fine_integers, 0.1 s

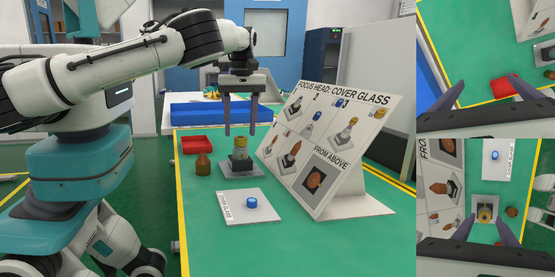R 455 100 929, -1 0 -100, -100 -5 1, 62. L 425 418 986, 0 0 -100, 0 -100 0, 128. Base. Camera 361 -658 1139, 0 96 -29, 100 0 -1
45480,9963,92851,22704,-21659,-84,6245,42517,41783,98584,-31404,1,-12,12800,0,0,0

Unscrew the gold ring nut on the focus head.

45766,10006,90751,21389,-23058,-4,6245,42517,41783,98575,-31413,1,-5,12800,-4,0,0
